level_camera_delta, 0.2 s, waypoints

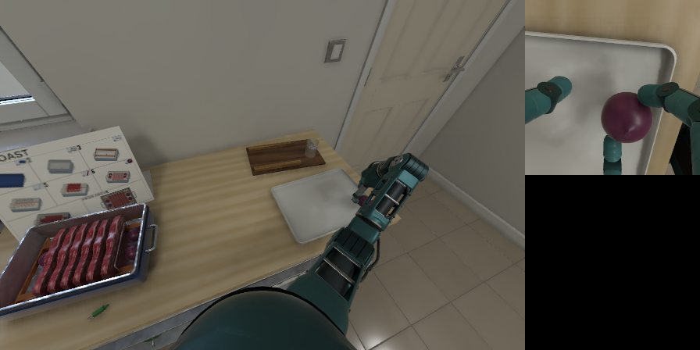R 382 575 424, 1 100 4, -9 4 -100, 64, tips 0 -50 154, 30 17 152, -31 18 152. Base. Head 0 47. Camera 639, 0 73 68, 100 0 0

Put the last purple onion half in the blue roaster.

R500500500500500500489t500491500i494497499m506497499 B500500500
